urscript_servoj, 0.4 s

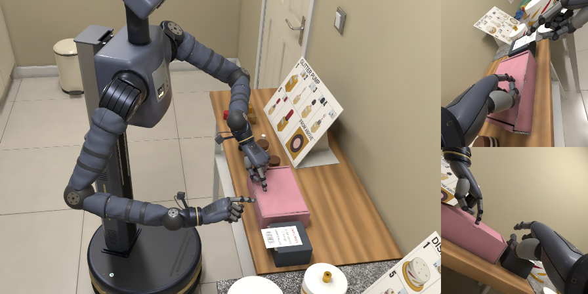R joints -24 28 8 111 -53 20 82, 476 -278 87, 75 32 -58, 54 22 81, 0, tips 32 68 106, 28 110 122, 6 38 73, -10 38 59, -22 38 55. L joints 56 19 -82 105 24 -66 54, 486 -79 72, 9 -7 -99, -81 57 -12, 0, tips 33 -78 94, 29 -110 121, 5 -40 64, -10 -38 59, -22 -37 54. Torso joints 717. Base. Camera 610 -1308 1187, -16 77 -62, 97 23 4
servoj([-0.4157, 0.4816, 0.1449, 1.9318, -0.9305, 0.3574, 1.4316]) # right
rq_move(255) # right
set_thumb([0.032, 0.068, 0.106]) # right
set_index([0.028, 0.110, 0.122]) # right
set_middle([0.006, 0.038, 0.073]) # right
set_ring([-0.010, 0.038, 0.059]) # right
set_little([-0.022, 0.038, 0.055]) # right
servoj([0.9743, 0.3256, -1.4327, 1.8297, 0.4164, -1.1441, 0.9463]) # left
rq_move(255) # left
set_thumb([0.033, -0.078, 0.094]) # left
set_index([0.029, -0.110, 0.121]) # left
set_middle([0.005, -0.040, 0.064]) # left
set_ring([-0.010, -0.038, 0.059]) # left
set_little([-0.022, -0.037, 0.054]) # left
set_torso([0.717])
set_base([0.000, 0.000, 0.0000])

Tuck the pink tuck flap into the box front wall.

rq_move(1) # right
set_thumb([0.015, -0.012, 0.123]) # right
set_index([0.024, 0.106, 0.124]) # right
set_middle([0.006, 0.104, 0.125]) # right
set_ring([-0.010, 0.040, 0.065]) # right
set_little([-0.021, 0.039, 0.059]) # right
servoj([0.9765, 0.3234, -1.4347, 1.8241, 0.4276, -1.1474, 0.9404]) # left
set_thumb([0.033, -0.078, 0.095]) # left
set_index([0.029, -0.105, 0.123]) # left
set_little([-0.021, -0.037, 0.054]) # left
set_base([0.000, 0.000, 0.0004])
